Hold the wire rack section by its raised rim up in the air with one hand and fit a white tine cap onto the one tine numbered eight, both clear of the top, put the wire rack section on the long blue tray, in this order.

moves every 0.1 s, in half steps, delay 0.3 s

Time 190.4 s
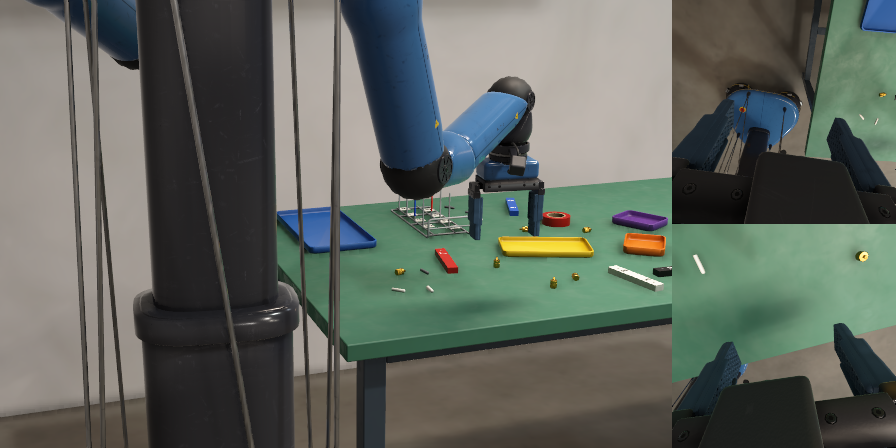C516 R571623659500600500598500520094e528577593 L448568695500600500598500520094e427534622

hold
B501501498
B503503494
B506507488
B509510482
B511514475
B514517469
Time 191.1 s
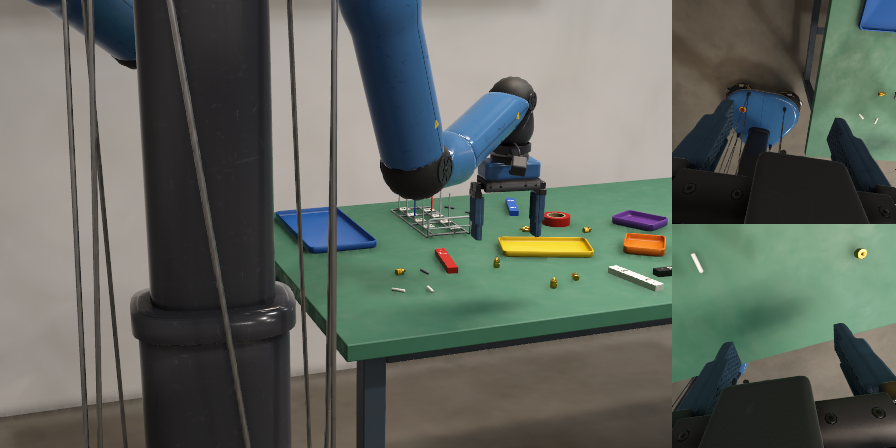C516 R572623657500600500598500517094e527577593 L451568696500600500599500517094e427534624

L497500500 B517520464
B520522459
B523525453
B525527448
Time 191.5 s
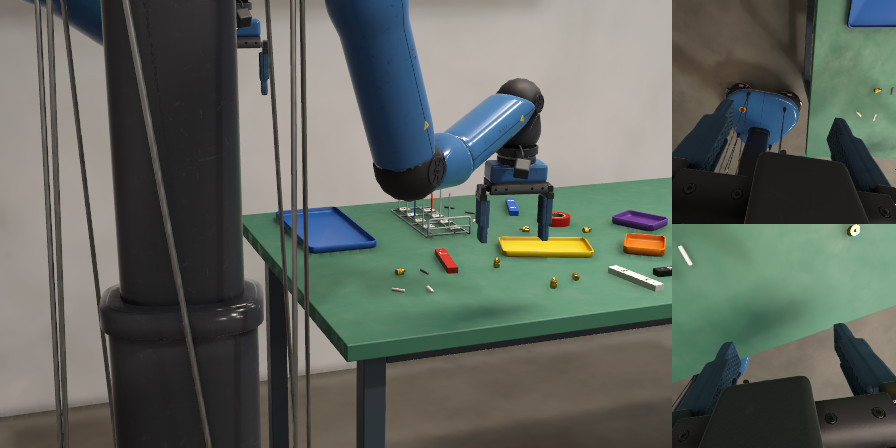C516 R575623650500600500600500507094e524577591 L457568702500600500600500507094e427534631

B527530444
B530532440
B532534437
B533536433
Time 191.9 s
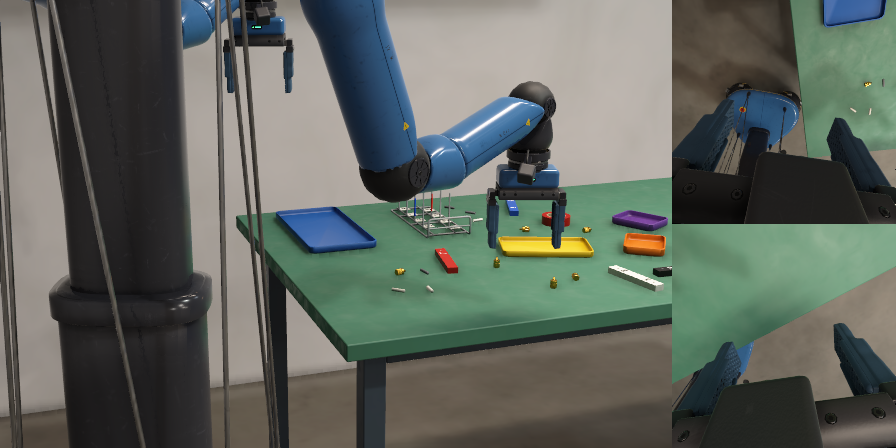C516 R578623640500600500600500491094e518577589 L470568710500600500600500491094e429534644

B534537429
B536537427
B537539425
B537540425
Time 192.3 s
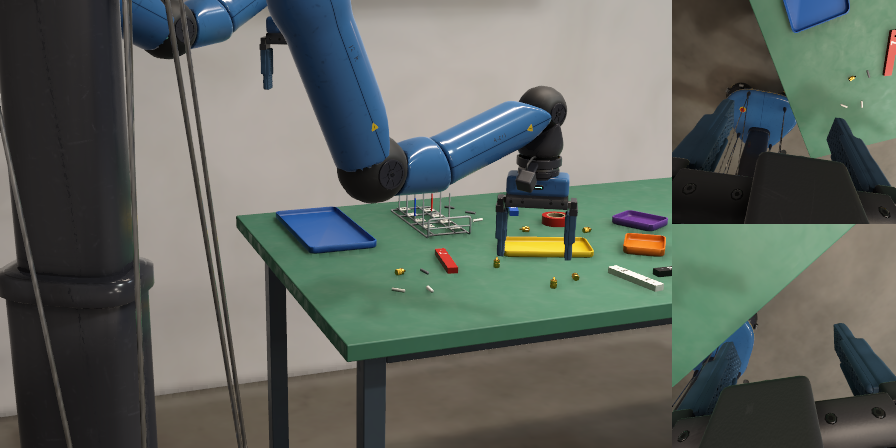C516 R579623627500600500596500473094e510577589 L485568715500600500596500473094e434534661

B538540424
B539540423
B539540422
B538540423
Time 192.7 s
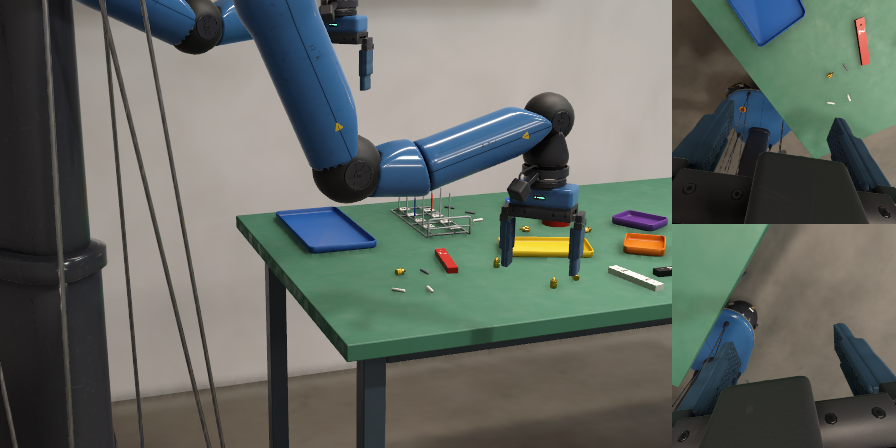C516 R577623611500600500588500452094e501577590 L507568719500600500587500451094e443534677

B537540424
B537539426
B536537428
B534536431
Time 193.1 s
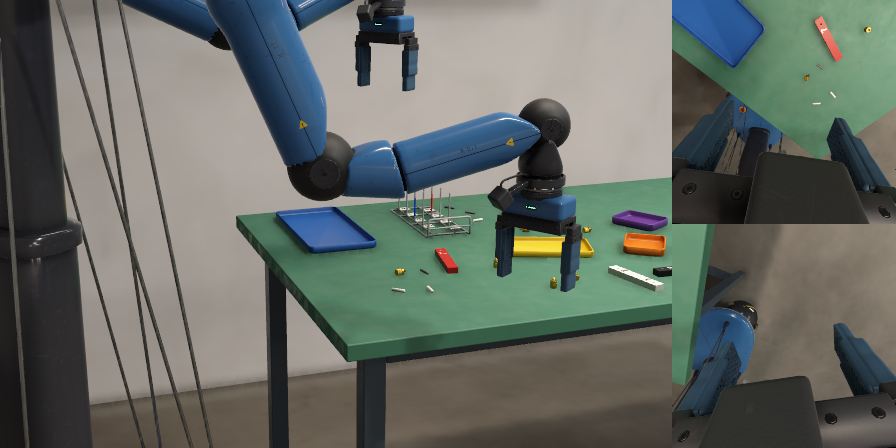C516 R571623596500600500574500432094e493577593 L528568717500600500573500432094e457534691

B532535433
B531534436
B529532440
B527529445
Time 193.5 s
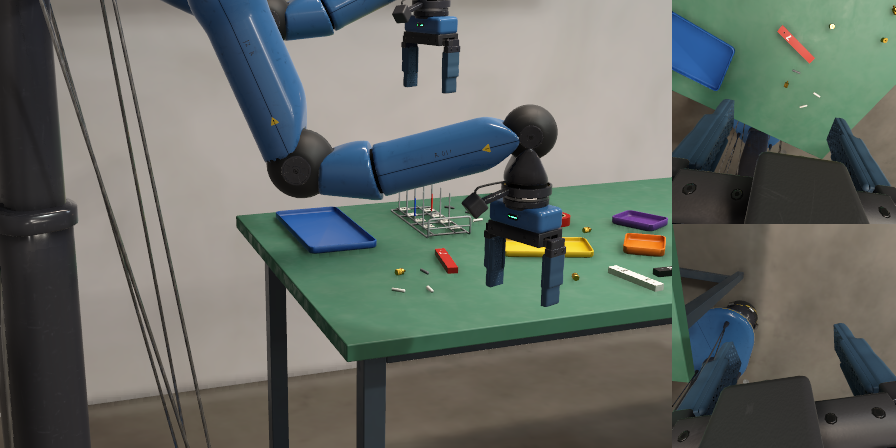C516 R563623584499600500557500418094e486577597 L547568711500600500557500418094e472534701

B524526450
B522524455
B519522460
B517519464
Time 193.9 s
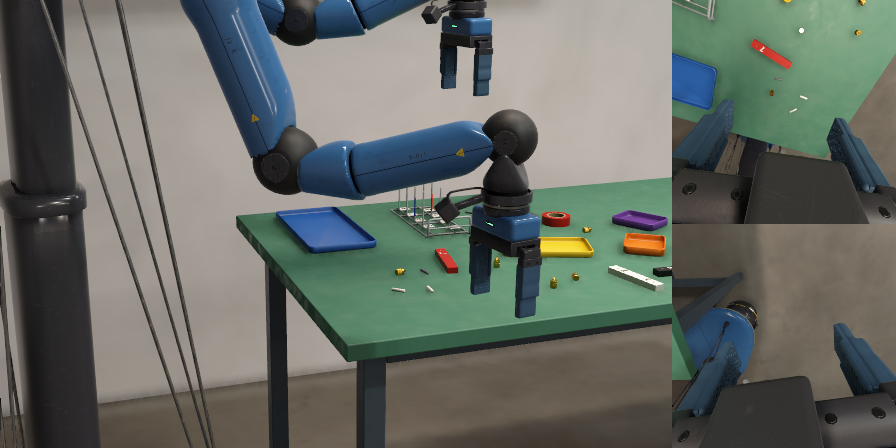C516 R555623575500600500543500410094e481577602 L561568703500600500542500409094e486534706

B514516470
B511513477
B508510483
B505506489
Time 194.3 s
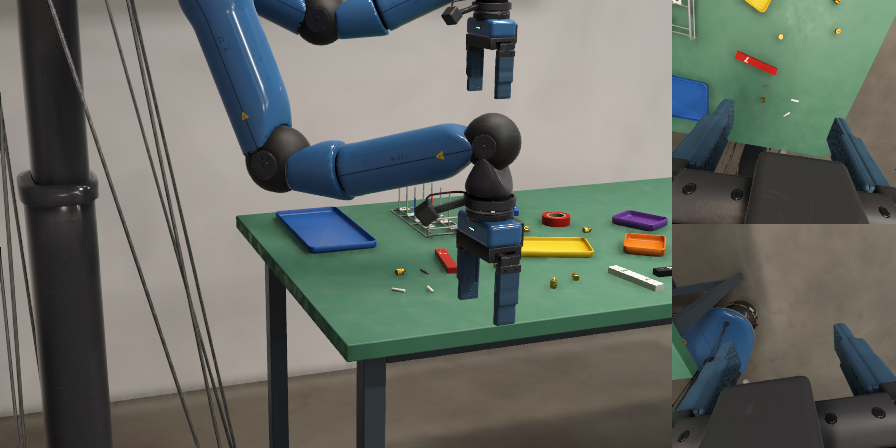C516 R549623570499600500531500405094e479577605 L570568696500600500531500405094e495534709

B502503495
hold
hold
hold
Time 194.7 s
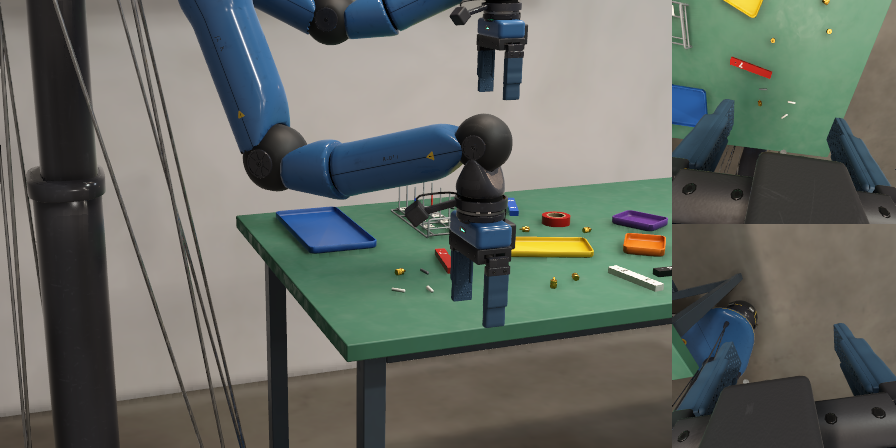C516 R547623569499600500529500404094e478577606 L572568695500600500528500404094e498534709

hold
hold
R498500514500502500460 L497508513498500496460
R494498529500506500460 L491518526498500493460
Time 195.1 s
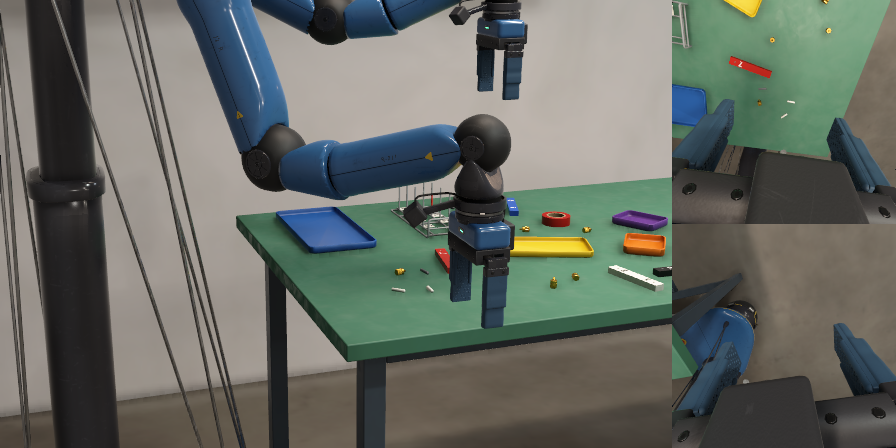C516 R547623569500600500529500404094e478577606 L572568694500600500528500404094e498534709

R488498555500512500460 L480530549496500486460
R486498579500516500460 L474542569495500481500
R483496592500518500460 L469552581494502485460
R482496600500518500461 L467554584495502493460
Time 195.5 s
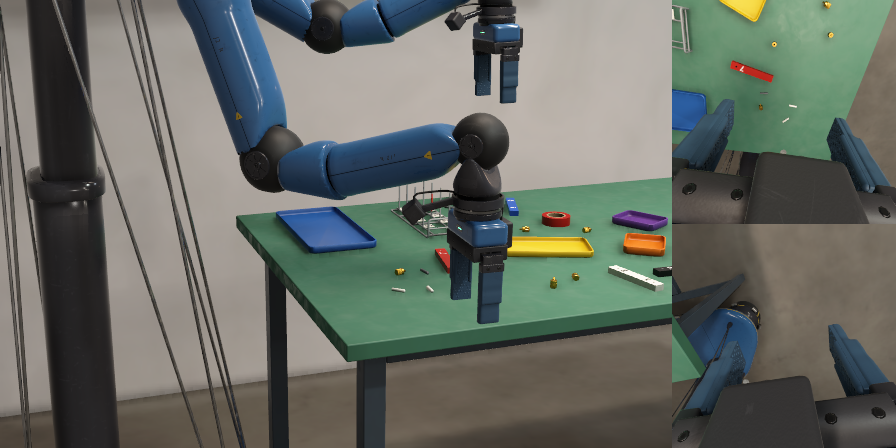C516 R546623575499600500524500403070e475578609 L570572700506600498528497404086e493543713

R482498600500518500500 L465554586497500500464
R483500598500520500500 L464556584498500506500
R485500597503520500500 L463556581497500510500
R485500597503520500500 L462554580498500512500
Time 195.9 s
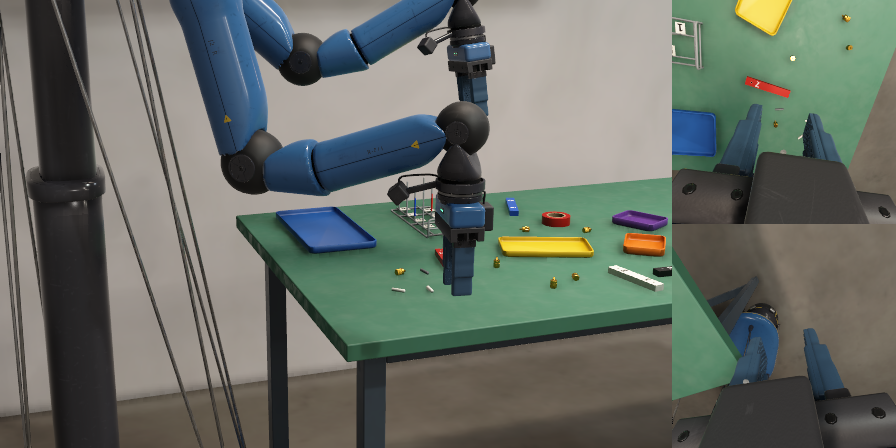C516 R542622597500600499511499401025e467581617 L563583719513599495527491404028e482557723

R483500598502520501500 L462554583497500510500
R482498600500518500500 L462554583496500507500
R482498600501518498500 L463552581496500505500
R483498598503520500500 L469548575496500502500
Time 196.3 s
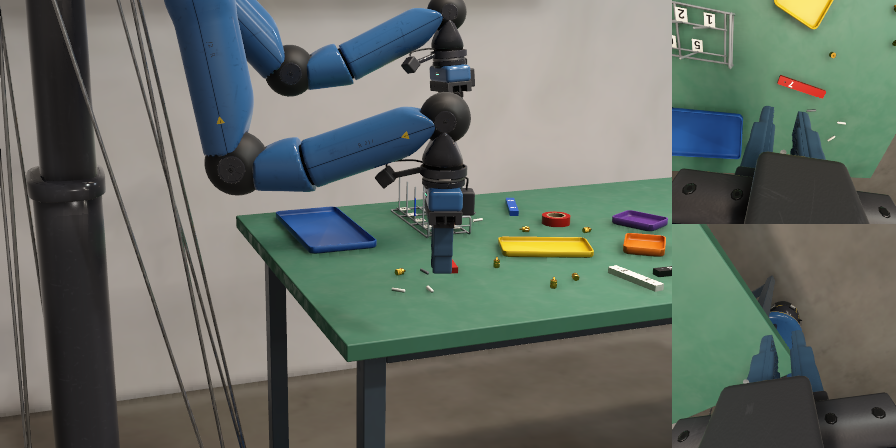C516 R539622618499600499495499400017e461582621 L555596737505600492528491404021e476562732

R483498598503520500500 L478536555
R485498599503520500500 L486522533
R486500598502520501500 L493510515
R485500597502520501500
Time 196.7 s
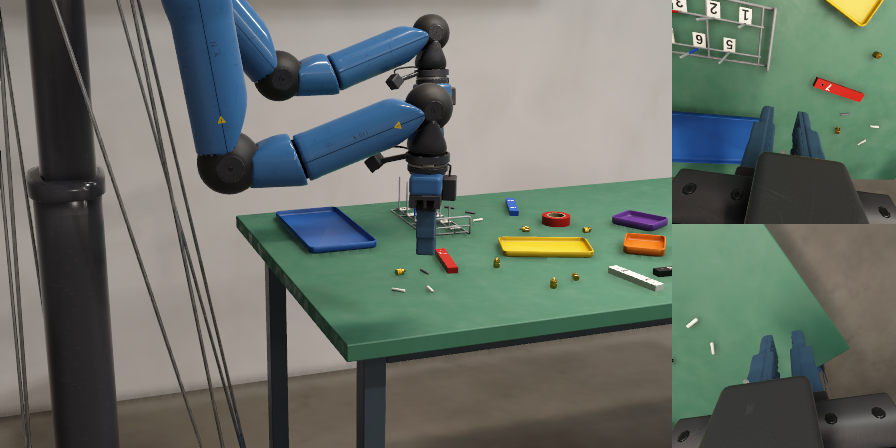C516 R535622640500600499480499402017e459582624 L548606753503599489528488405021e471565739

R484498594503518500500 L500498500500500500500
R488498586503516500500
R490498565501512498500
R495498540500508500500
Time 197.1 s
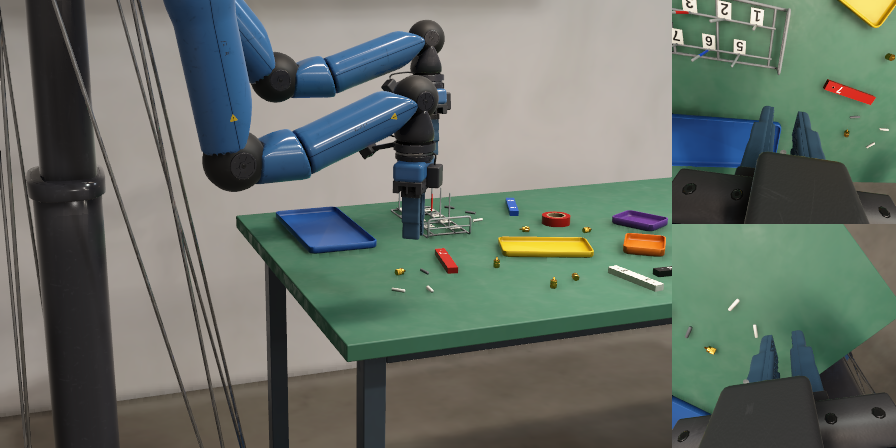C516 R531622663500600500465500406017e461582627 L547607754503599489528489405021e470565739

R497498519502504501500
hold
hold
hold
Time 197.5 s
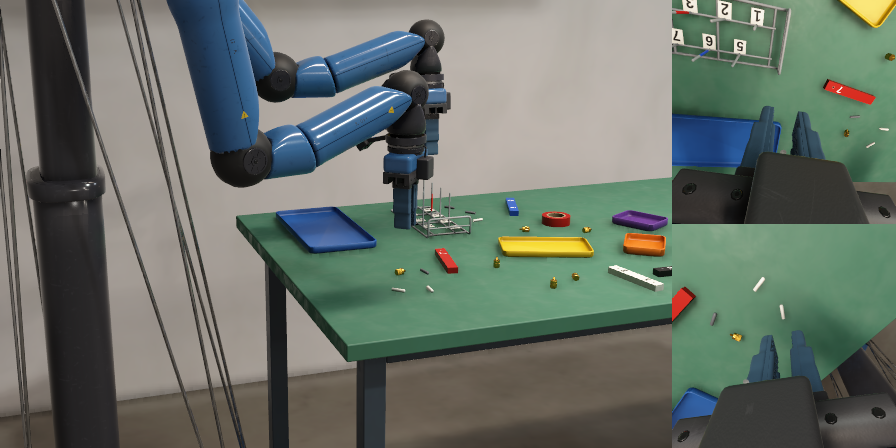C516 R530622671500600499460499408017e463581630 L547607755503599489528489405021e470565740

R500502500 L500500500
R500510500e500510500 L500508500e500510500
R500524500e500524500 L500524500e500524500
R500538500e500536500 L500540500e498538499
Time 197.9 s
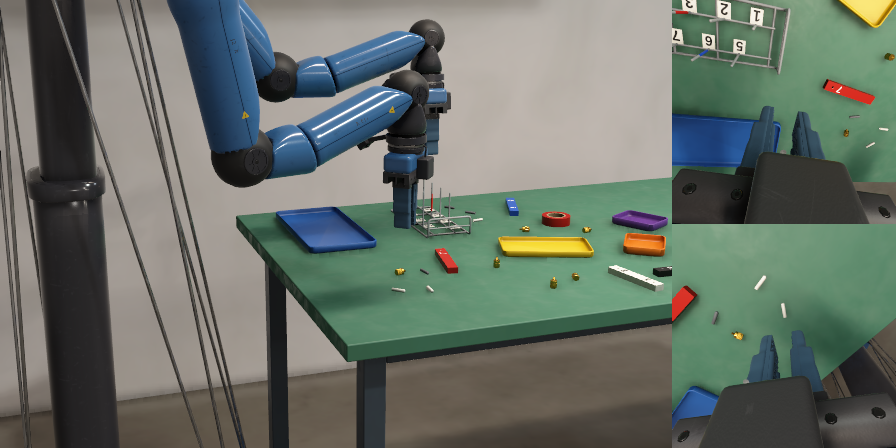C516 R530622671500600500460500408017e463581630 L547607754503599489528489405021e470565739

R500548500e498542499 L500550500e498542499
R500548500e498542499 L500550500e498544499
R500542500e498542499 L500542500e500542500
R500542500e500542500 L498540499e500542500
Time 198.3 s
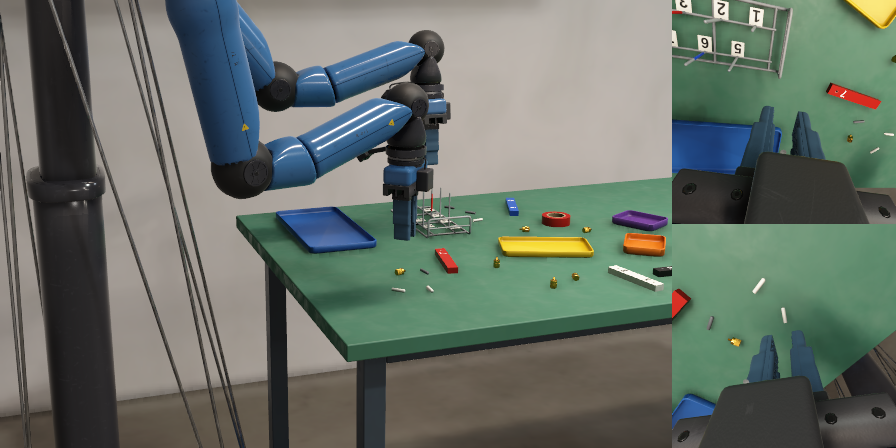C516 R530630671500600500460500408017e463588630 L547616754503599489528489405021e470572739

R500540500e500542500 L498538499e500542500
R500532500e502542501 L500532500e502540501
R500516500e502530501 L500516500e502528501
hold
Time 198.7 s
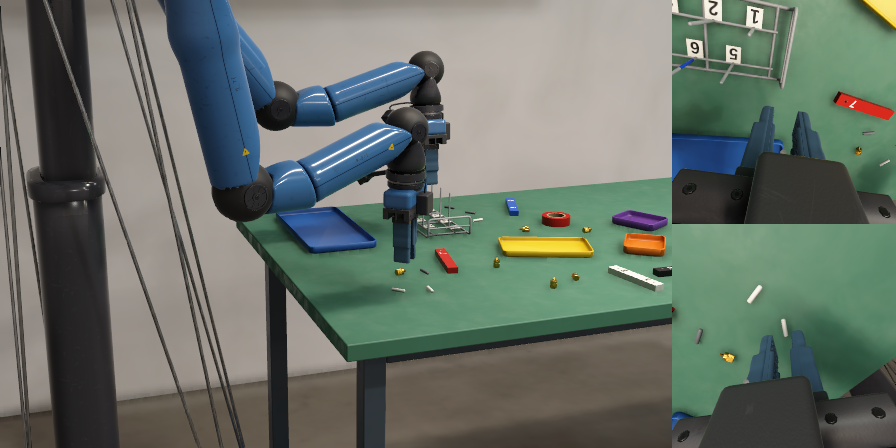C516 R530641671500600500460500408017e463597630 L547626754503599489528489405021e470582739

hold
hold
hold
R500506500 L504510501
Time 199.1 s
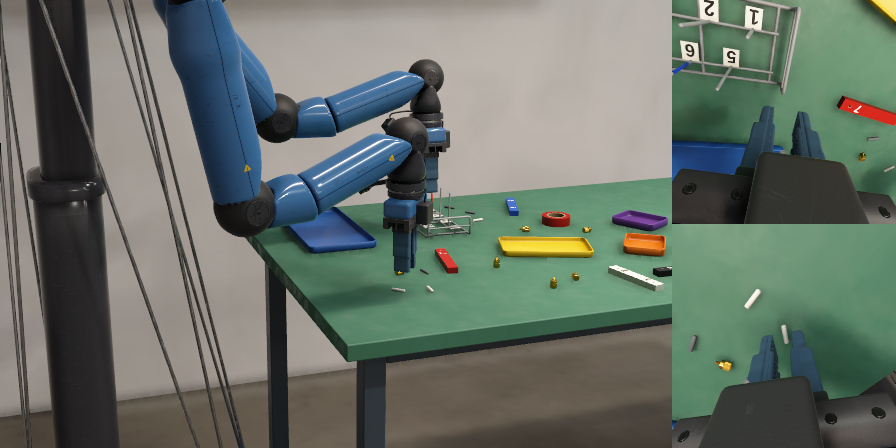C516 R530642671500600500460500408017e463601630 L547627754503599489528489405021e470585739

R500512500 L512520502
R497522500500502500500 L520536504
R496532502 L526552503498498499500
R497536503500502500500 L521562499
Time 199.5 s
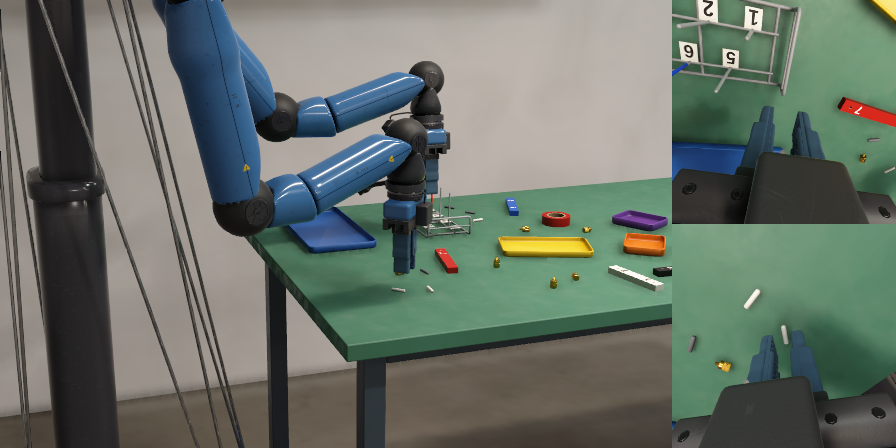C516 R530643671500600500460500408017e463601630 L548629755503599489528489405021e471585740

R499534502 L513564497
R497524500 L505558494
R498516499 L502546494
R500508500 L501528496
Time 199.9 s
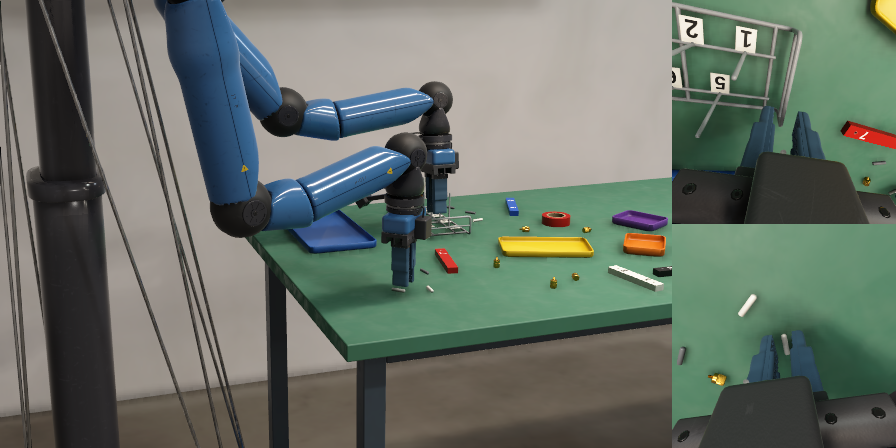C516 R529650672500600500458500409017e462601629 L553642755503599488529488405021e474582740

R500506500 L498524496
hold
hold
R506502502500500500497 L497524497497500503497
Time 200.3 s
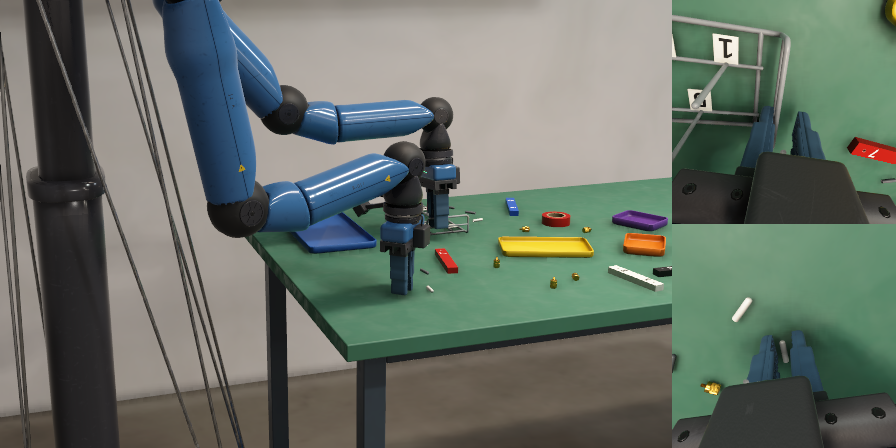C516 R528652671500600500458500409017e462601629 L553647754505599489529488405021e474582740

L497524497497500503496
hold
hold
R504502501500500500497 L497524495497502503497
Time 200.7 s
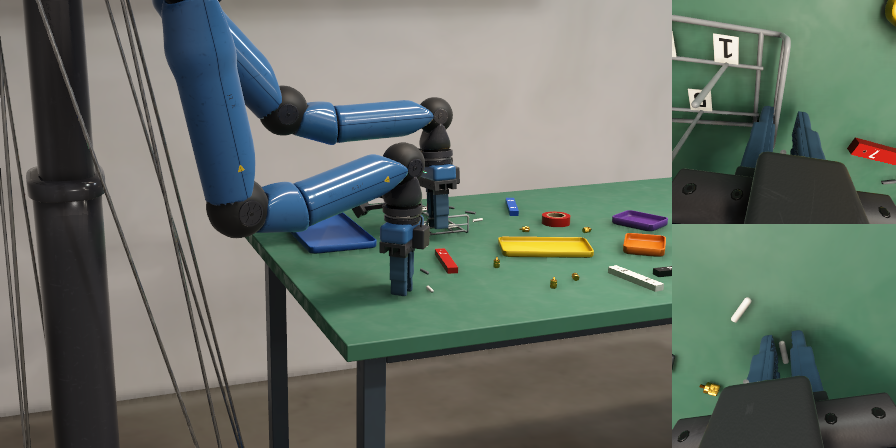C516 R529653671500600500458500409017e462601629 L553647755505599490529489405019e474582740

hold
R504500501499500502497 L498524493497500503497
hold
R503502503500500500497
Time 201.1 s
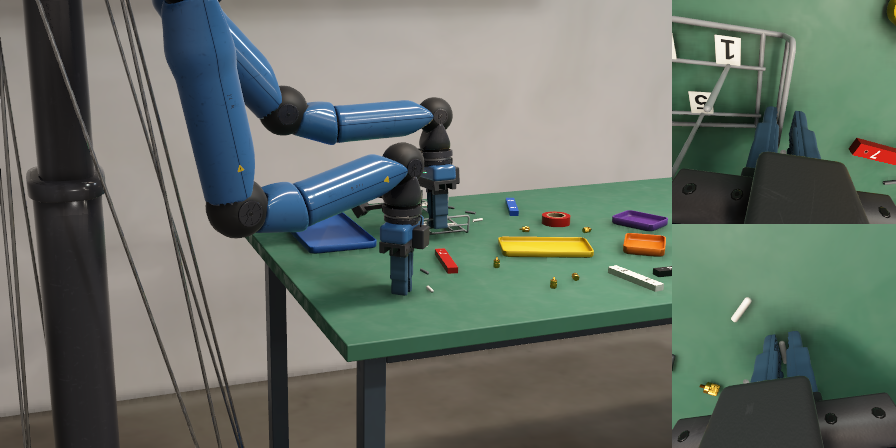C516 R529653671501600500458500409011e461601629 L553647755505599490528489405015e474582740

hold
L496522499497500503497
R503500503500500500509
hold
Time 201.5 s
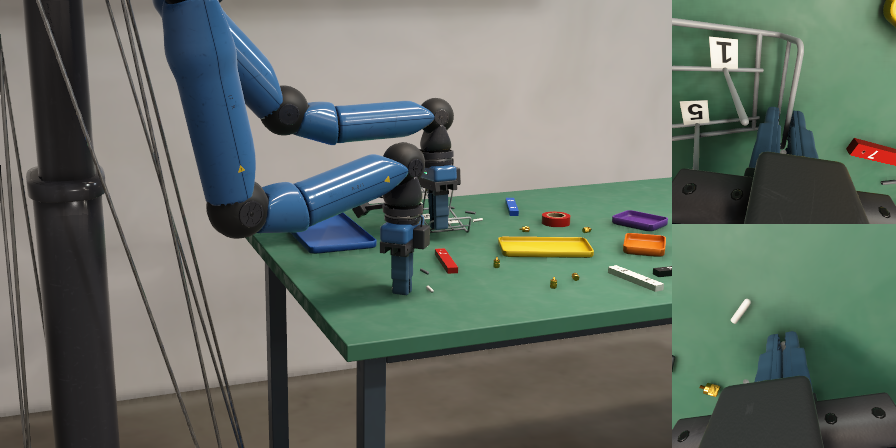C516 R529653671500600500458500409005e461601629 L554647754505599489528489405012e475582740

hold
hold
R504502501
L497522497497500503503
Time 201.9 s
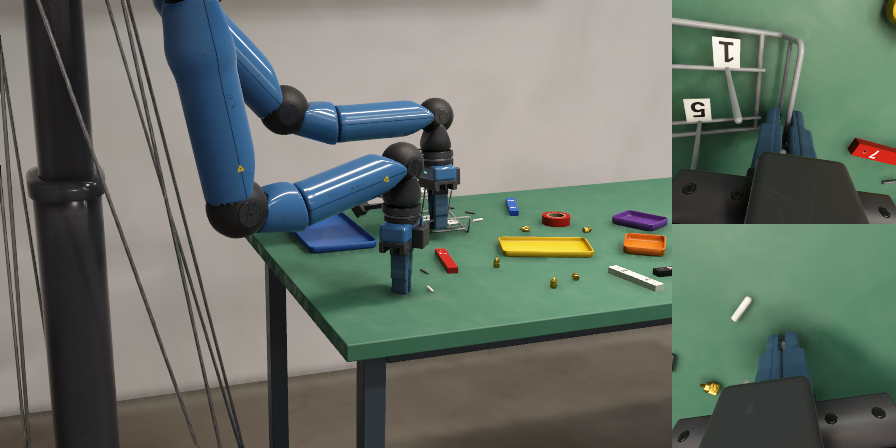C516 R529653671501600500458500409005e461601629 L553647754504599489529488405010e475582740

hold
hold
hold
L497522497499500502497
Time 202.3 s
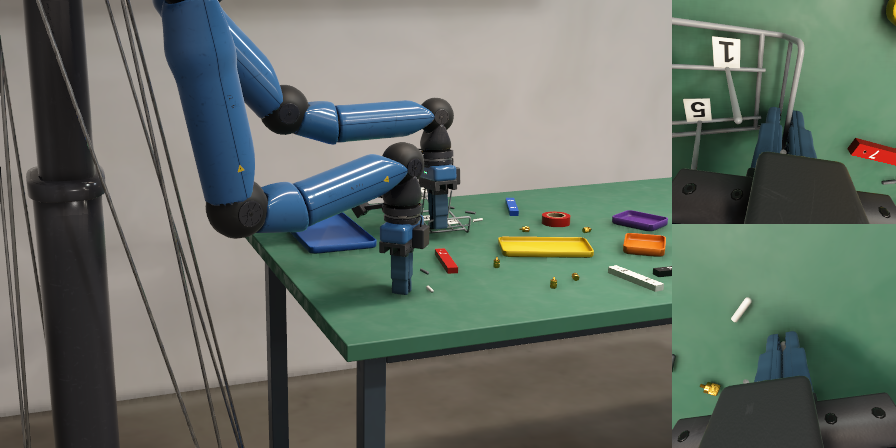C516 R529653671501600500458500409006e461601629 L553647754504599489529488405011e475582740

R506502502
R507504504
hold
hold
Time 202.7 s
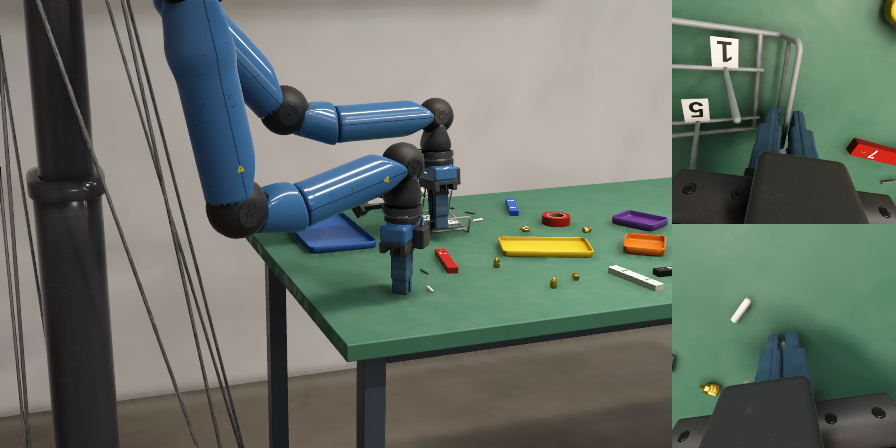C516 R529653671501600500458500409006e461601629 L554647754505599489529488405011e474582740

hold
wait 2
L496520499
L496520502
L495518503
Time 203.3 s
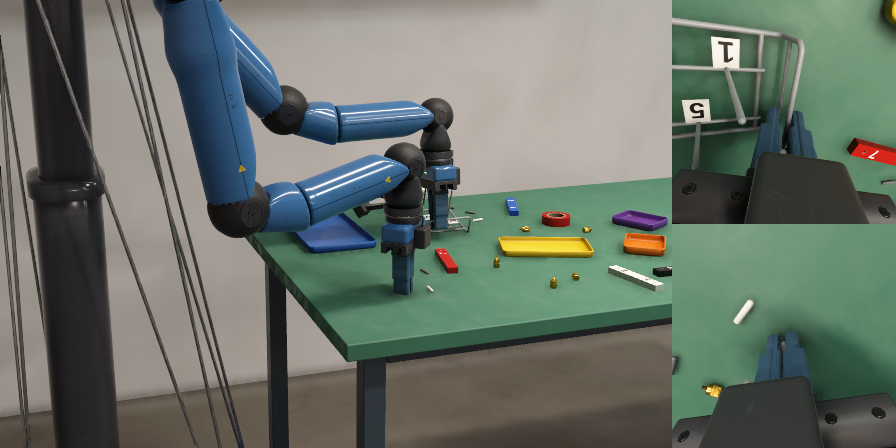C516 R529653671501600500458500409006e462601629 L554647754505599489529488405010e475582740

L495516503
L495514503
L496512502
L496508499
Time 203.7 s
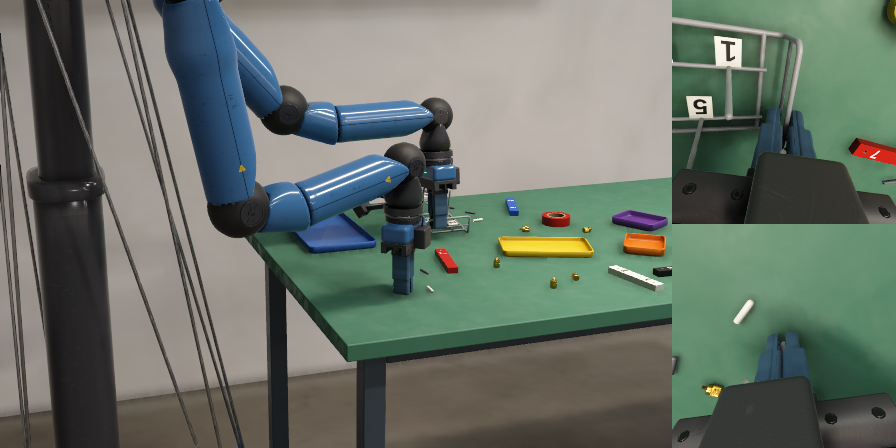C516 R529653671500600500458500409006e462601629 L553647755505599489529488405010e474582740

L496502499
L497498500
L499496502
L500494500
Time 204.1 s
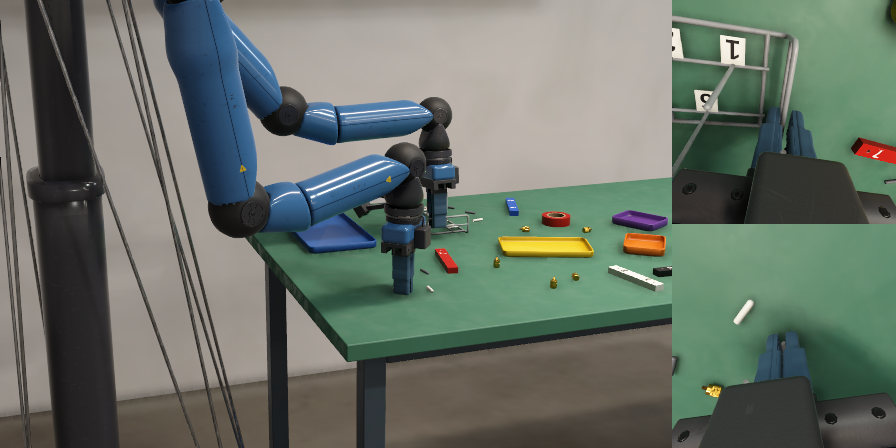C516 R529653671500600500458500409006e462601629 L553647755504599489529488405010e474582740

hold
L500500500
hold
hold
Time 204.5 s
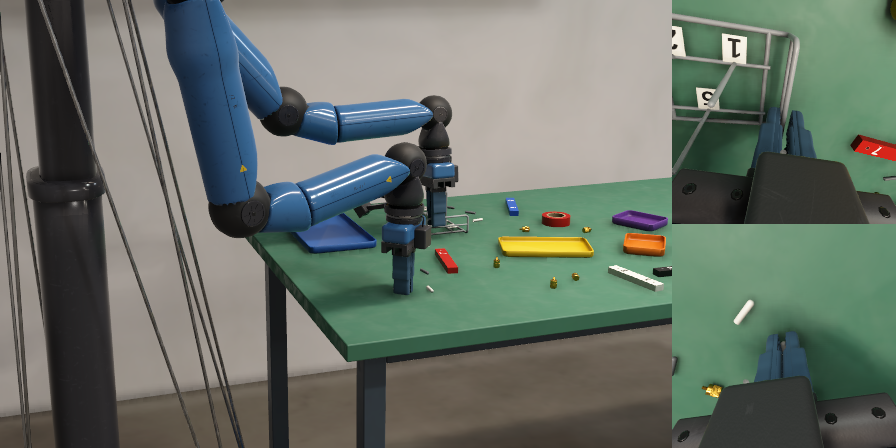C516 R529653671500600500458500409006e462601629 L552646756504599489529488405010e474582740

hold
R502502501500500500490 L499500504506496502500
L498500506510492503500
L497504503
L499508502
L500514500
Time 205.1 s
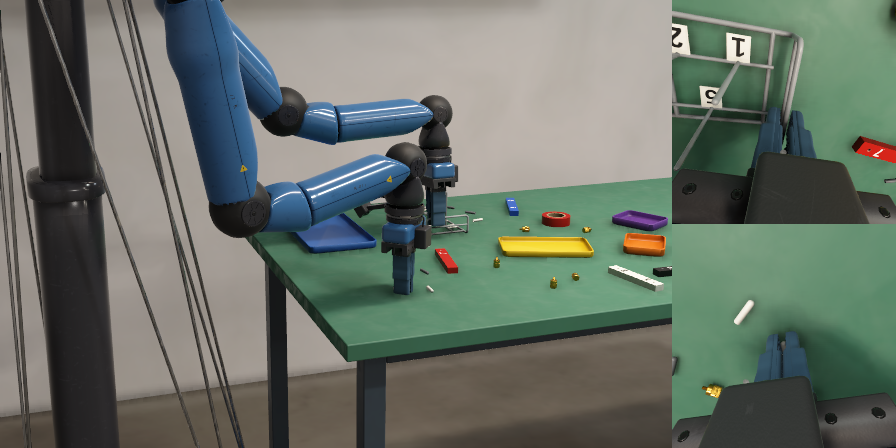C516 R529653672500600500458500409006e462601629 L552646756503600492532492405010e474583740

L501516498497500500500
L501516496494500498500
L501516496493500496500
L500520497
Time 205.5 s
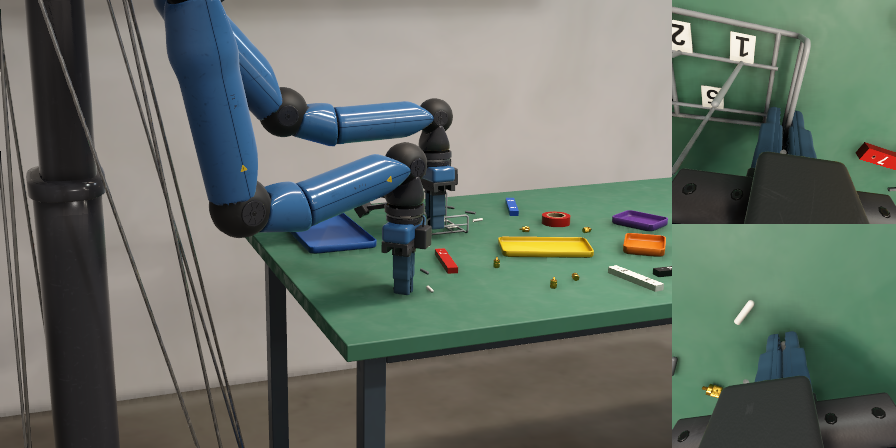C516 R529653672500600500458500409005e462601629 L552648756503600492532491406010e474582740

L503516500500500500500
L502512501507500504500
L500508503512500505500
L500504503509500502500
